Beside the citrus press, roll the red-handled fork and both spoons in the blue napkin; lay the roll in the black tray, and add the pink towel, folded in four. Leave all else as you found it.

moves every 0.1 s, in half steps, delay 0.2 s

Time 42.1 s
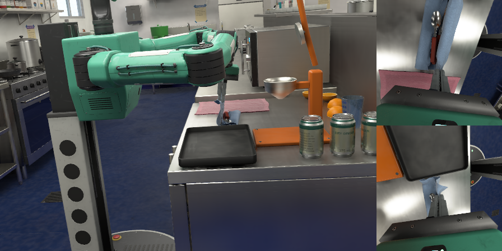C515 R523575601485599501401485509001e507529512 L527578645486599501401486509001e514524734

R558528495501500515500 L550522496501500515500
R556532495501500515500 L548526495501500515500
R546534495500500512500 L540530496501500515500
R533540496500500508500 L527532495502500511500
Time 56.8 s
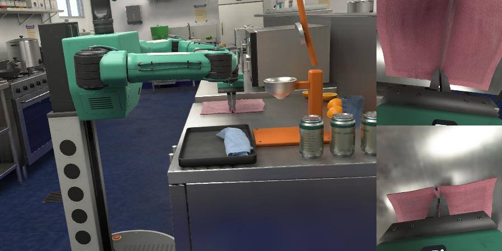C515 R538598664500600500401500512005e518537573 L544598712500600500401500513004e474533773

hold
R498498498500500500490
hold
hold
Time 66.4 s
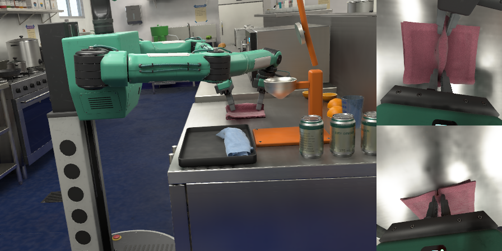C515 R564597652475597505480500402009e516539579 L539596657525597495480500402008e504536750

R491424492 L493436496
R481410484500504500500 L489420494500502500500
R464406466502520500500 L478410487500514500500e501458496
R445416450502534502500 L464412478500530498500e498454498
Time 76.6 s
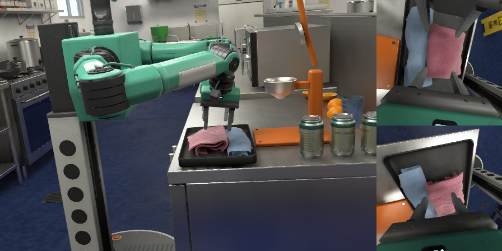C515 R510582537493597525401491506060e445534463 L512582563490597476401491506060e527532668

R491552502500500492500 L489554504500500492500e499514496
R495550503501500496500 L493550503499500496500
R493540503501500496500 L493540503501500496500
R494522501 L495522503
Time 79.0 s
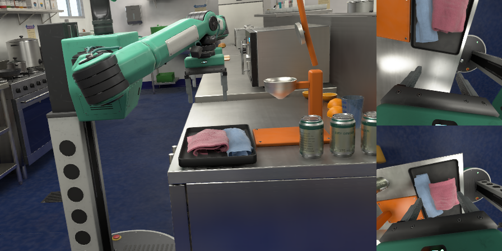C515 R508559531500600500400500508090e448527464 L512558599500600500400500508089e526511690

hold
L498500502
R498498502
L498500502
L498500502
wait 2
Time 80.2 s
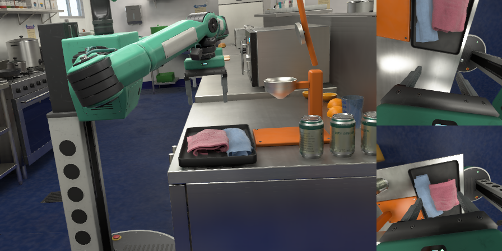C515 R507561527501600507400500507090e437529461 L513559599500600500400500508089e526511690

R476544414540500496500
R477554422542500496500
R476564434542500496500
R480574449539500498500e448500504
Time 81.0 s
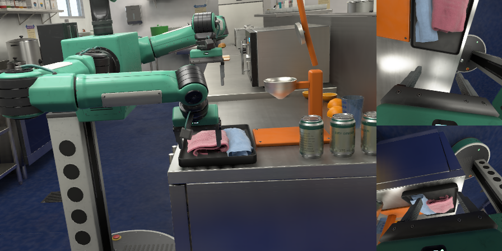C515 R498586498505580560400500508090e403530461 L513558599500600500400500508089e526512690

R490542488516500499500
R495520497
R498504502
hold
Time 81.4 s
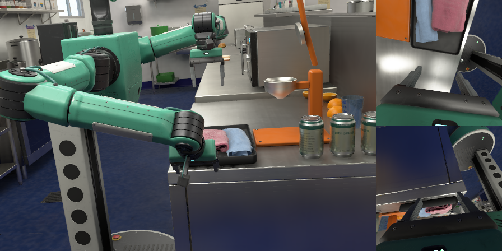C515 R496598494506568573400500508090e405531461 L512559599500600500400500508089e526512690

hold
hold
R501480504496500499496 L500506492498500500497
R504458509490500500486 L502514480496500499488
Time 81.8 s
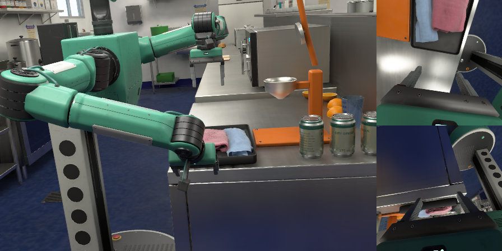C515 R496598494506568573400500508090e405531461 L512558599500600500400500508089e526512690

R509432516484498499500 L503524466494500501500
R515418525478498500490 L503532454492500500489e505520466
R524424544473498503500 L505540444490498500500e504524458
R531442561470498506494 L506544438488498500491e504532458
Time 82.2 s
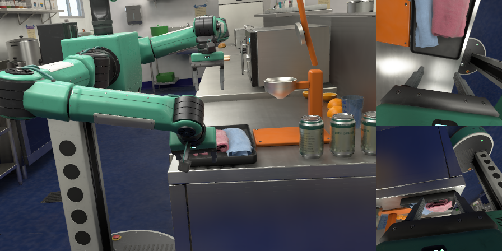C515 R498586497505576565400501507066e403530461 L513563591499600496400500508066e527515685

R535470578471498511500 L507544434487498504500e504538460
R538494585473498511494 L509542436487498505495
R538510587475498511500 L506540438486498509500
R537514589475498511494 L503540435487500514495
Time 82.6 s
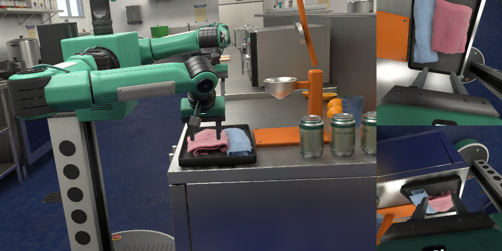C515 R505579512499588548400495506054e417532460 L515573578497599488400498506052e527522677

R536514587475498511500e618504513 L504536442487500514500
R534514584478498510500e616500519 L504532448489500512500
R527510569482500507500 L502524462490500508500
R517506546487500505500 L501516476493498505500
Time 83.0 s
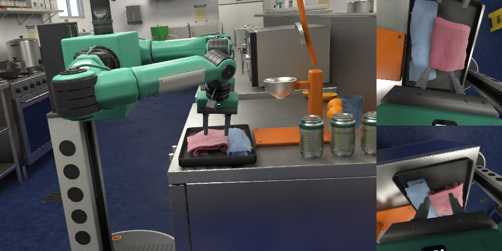C515 R513583529490595531401488506048e441533462 L517581565488597480401489507047e527531669

R505500524 L498504487
R500498508498500500497 L496500497500500502500
hold
L499498504500500500500
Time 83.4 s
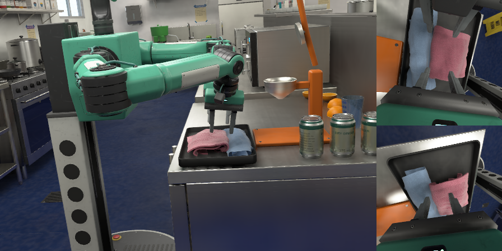C515 R516584535488596525401486506045e450533465 L517584561485596477401486506047e527535667

L499498504
hold
hold
hold
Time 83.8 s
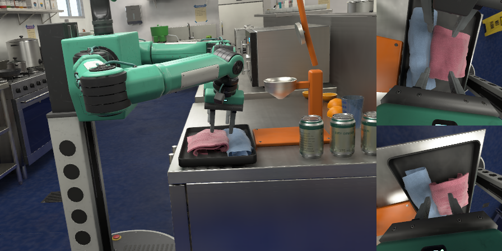C515 R516584535488596525401486506045e450533465 L517584561485596477401486506047e527535667

hold
hold
L500496502
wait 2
L497498504
hold
R498500502 L497500504
R498510502 L498512502
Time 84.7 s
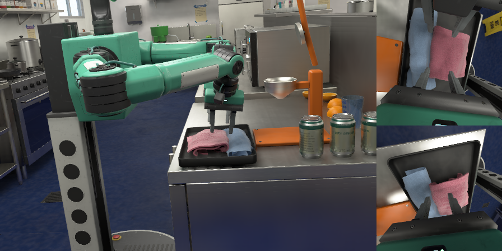C515 R516584535488596525401486506045e450533465 L517583562485596477401486506047e527535667

R498524502 L498526502
R498532502 L498534502
R498534502 L500536502
R497532504 L498534502
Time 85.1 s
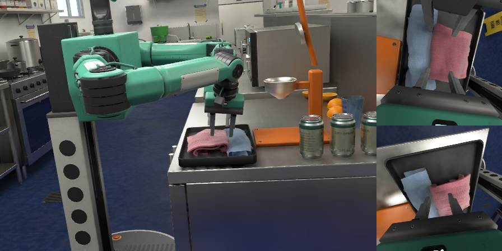C515 R516588535488596525401486506045e449534464 L517588562485596477401486506047e526537667

R497528504500500500460 L497528504500500500460
R495518503500500500460 L495520503500500500490e499506496
R496510501500500500490 L495512503498500500490
R496504501498500500490 L496504501498500498490
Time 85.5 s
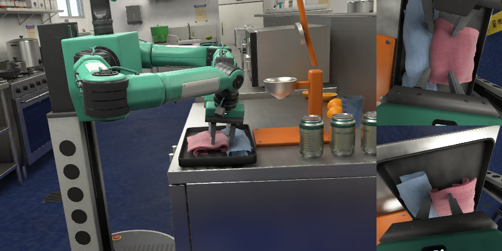C515 R516594535488596525401486506021e449536465 L517595562485596477401486506037e526541667

R498500502498500500490 L498502502500500500490
R498498502500500500490 L498498502500500500490
R498498502500500500490 L498498502500500500490
R498498502500500500493 L497498504500500500491
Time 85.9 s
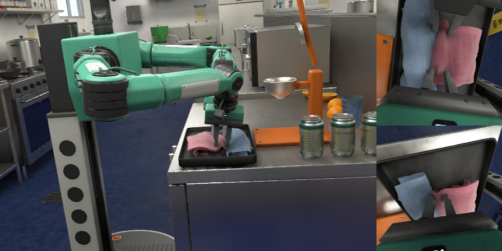C515 R515595535488596525401486506013e449536465 L517595561485596477401486506018e526541667

R497496504500500500493 L497496504500500500492
R493482503500500502500 L493482503500500502495
R489466502 L489466504501500504495
R487458504499500504500 L487458504501500504500
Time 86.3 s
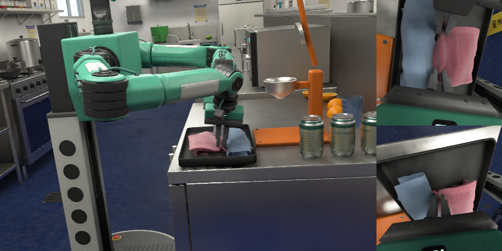C515 R515594535487596525401485506008e449536464 L516594561485596476401486506008e526540667

R485462503501500504500 L485458503501500504500
R491476502 L489472504
R496490501
hold
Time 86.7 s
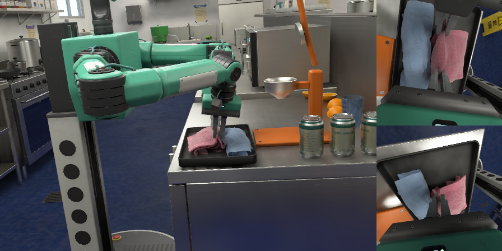C515 R513587535485596526402483506008e448534464 L514586562482596477402483506008e526537667

L500498502
hold
hold
R491478502 L491478502
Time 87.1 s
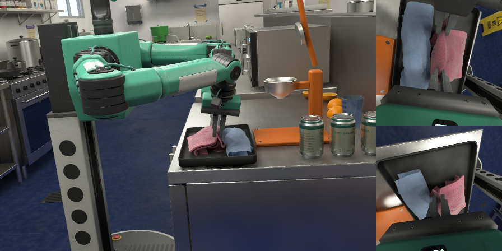C515 R513587535485596526402483506008e448534464 L514586562482596477402483506008e526537667

R485454503 L485456503
R477432502 L476432505e502462498
R471420502498498502500e490476498 L472420507e498452498
R460418504 L462418507
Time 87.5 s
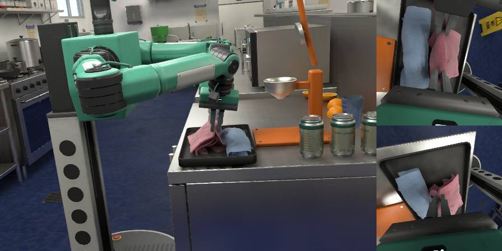C515 R510579535485596526402483506008e446532464 L512579562482596477402483506008e527533667

R450426506500500502500 L449428508502502502500
R433444507501500504500 L431444509501502504500
R419460506501500506500 L419462508501500506500
R411474507500500508500 L411474509500500508500
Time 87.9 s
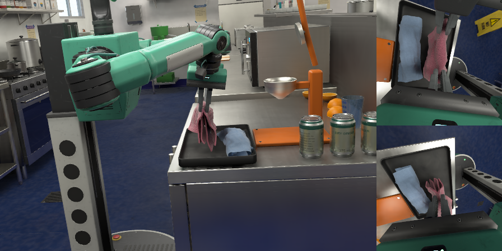C515 R500564536484595525402482506008e441528462 L501564563481596477402482507008e526524666

R411480507500500508500 L410480511500500508500e496490487
R425486507500500508500 L427486510501500506500
R444490507 L447490510501500506500
R471494504 L470494506
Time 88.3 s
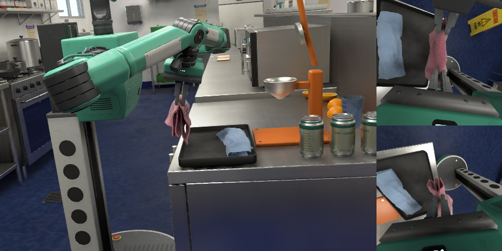C515 R483560538480594526403477506008e431529460 L484559564477595477403478506008e525522663

hold
R498498500
hold
hold
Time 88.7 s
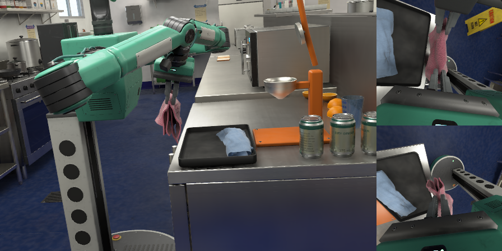C515 R479559538478594526403476506008e428529460 L480559564475594477403476506008e525522663

hold
L499500504
hold
hold
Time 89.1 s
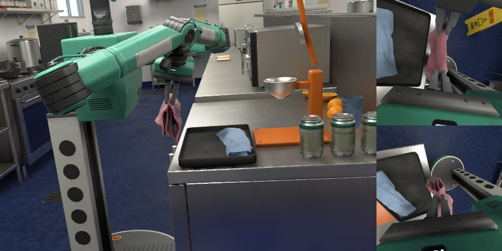C515 R479559538478594526403476506008e428529460 L480559564475594477403476506008e525522663

hold
hold
hold
hold
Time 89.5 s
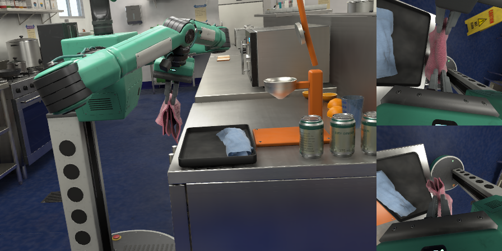C515 R479559538478594526403476506008e428529460 L480559564475594477403476506008e525522663

hold
hold
hold
hold
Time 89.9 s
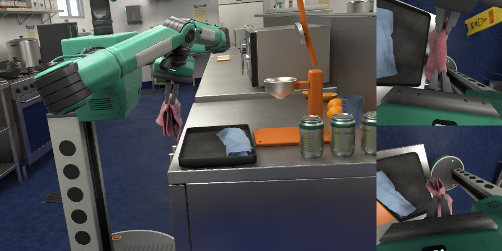C515 R479559538478594526403476506008e428529460 L480559564475594477403476506008e525522663

hold
R498502502 L497502504
R489516502499500504500 L489518504501502504500
R483534503498500508500 L483536505500502508500
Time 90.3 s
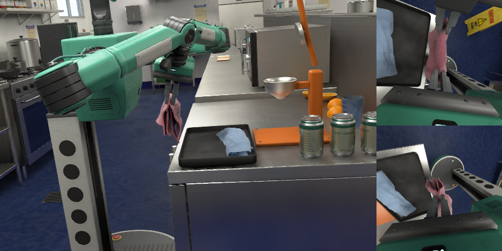C515 R479559538478594526403476506008e428529460 L480559564475594477403476506008e525522663

R481550502500500512500 L483550505502500511500
R489558502500500512500 L491556504502500513500
R510554500500500510500 L510552502502500511500
R533544498500500510500 L535544501500500508500
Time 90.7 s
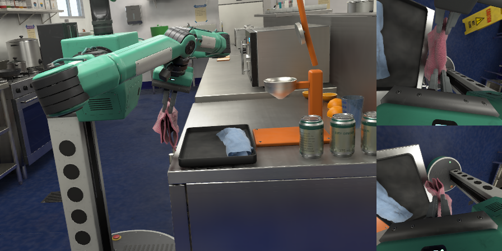C515 R476569538472592526405469506008e427530460 L477568565469592478405469506008e526530663

R554532496e550502506 L553532498501500506500
R564522496499500504500e558500507 L566524497501500506500
R566518497499500504500e559502510 L568518497
R564520496499500504500e559506510 L568520497499500504500
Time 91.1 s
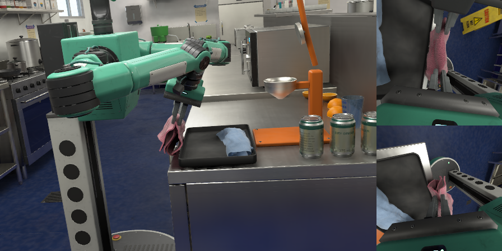C515 R486576537467591526407465506008e436531461 L487575564464591479407464506008e526536666

R564522496499500504500 L566522497499500506500
R564524496499500504500 L564526496501500506500
R560528498499500504500 L562530498e498514500
R556532497 L558532497500500502500
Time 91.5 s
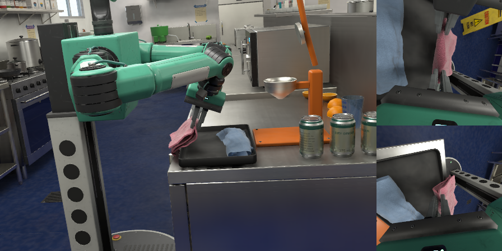C515 R498580536464590526408462505008e445532463 L499579563461590478408461506008e526540667

R551532498 L551534498500500498500
R545534499499502496500 L545534499499500496500
R537532499500500492500 L537534499499500494500
R529528500500500492500 L531528500499500494500
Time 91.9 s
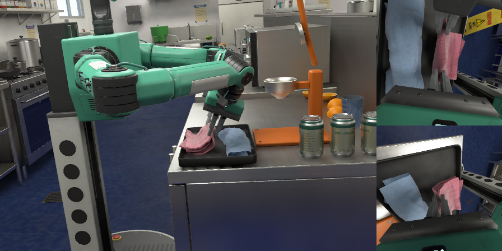C515 R511588535464589526408461506008e456535467 L512588562461590479408461506008e526544666

R516516499 L516516501
L506504501
R500498502
hold
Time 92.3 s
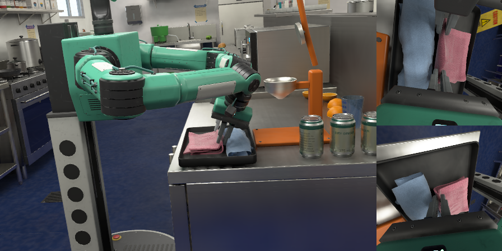C515 R515592535466591526407464506008e458536468 L517592562463591479407464506008e525545666

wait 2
R500504502499500494500 L500504502499500494500
R502508502498500489526 L502510502498500487526
R502506502500500492500
hold
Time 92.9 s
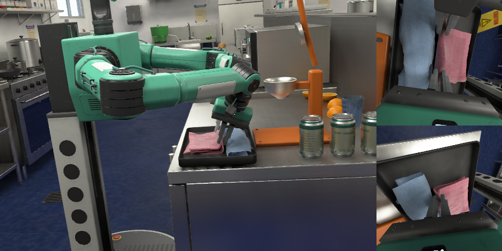C515 R516593535469591526406467506010e457537467 L517593562466592478406467506008e525545666

hold
R498498502
L498500502
hold
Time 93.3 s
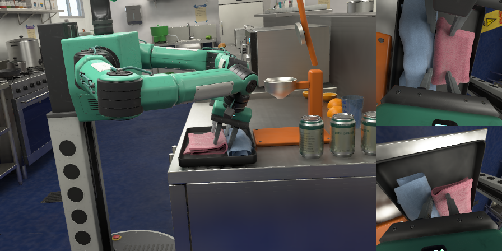C515 R516594535471592526405469506034e457537467 L517593562468592478405469506034e526545666

L498498502
hold
R500496502 L500494502500500498503
R506480501498500498500 L506480501500500498503
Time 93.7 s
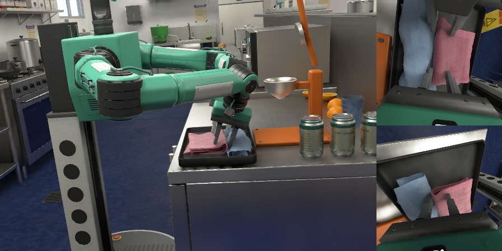C515 R516594535471592526405469506034e457537467 L517593562468592478405469506034e526545666

R510460502499500496506 L510460502499500496504e503472495
R510442502500500492500 L510444502500500492500e504458501
R502438502501500486515e487476493 L500440502498500487514
R477456504499500475500 L475456503498500477500
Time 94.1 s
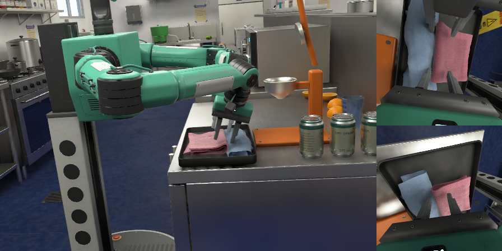C515 R518587535474593526404472506040e457535467 L519587562472593478404472506041e526540666

R452480505498500469505 L454480505496500469505
R448508504498500469500 L448508506498500469500
R460530504498500477500 L460530506498500477500
R479546504501500486500 L479548504499500485500
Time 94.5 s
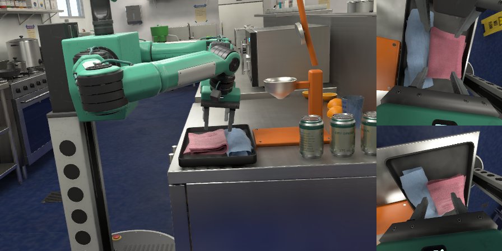C515 R511583535493597524401491506060e444532463 L512582562490597477401491507060e527532667

R491554504500500492500 L491556504500500492500
R495550503499500496500 L493550503499500496500
R493540503499500496500 L493540503499500496500
R494522501 L495522503
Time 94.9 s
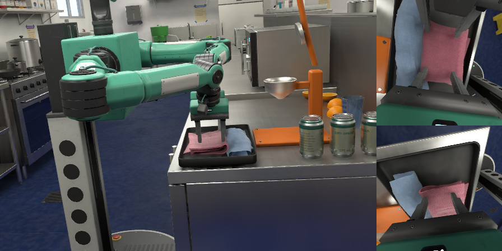C515 R508593536500597524400499506060e439535462 L509593562498597476400499506060e526535667

L496506501
R498500502
hold
R498496502 L498496502
R498484502 L497480504e500482498
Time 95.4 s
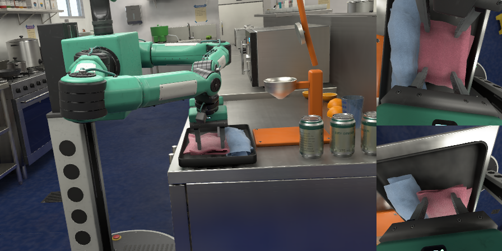C515 R507596536502597524400500506060e438535461 L509596562499597476400501506060e526537666

R498466502 L499460504502500500500e500474498
R498444500498500500500 L499436506e502466500
R499428496496500499504e502490502 L499418514504500501507e499456504
R497420485494500501500e500488498 L501414537508500500500
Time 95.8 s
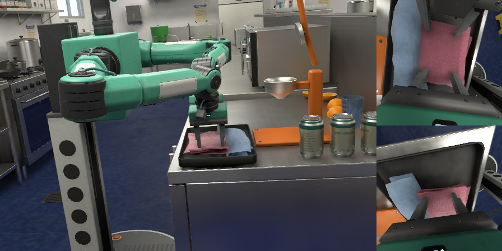C515 R507592536502597524400500506060e437533461 L509590562499597477400500506060e527532667

R495422473491500502512e496486499 L504422562513502498516
R494424450484502501500e488482500 L507430589517502497500
R491432431479502502510e482486498 L506444603521500498509
R491436423477502502500 L507448606520500500500
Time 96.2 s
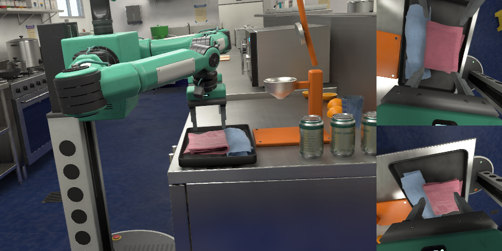C515 R507576531501598519400500506076e436530461 L509573572499599483400501507077e527520674

R492444429479502502504 L507452599518502500503
R493460445483502503500 L507462579515502499500
R495474464487500502500 L504476554510500500500
R497486483 L501488527506500499500
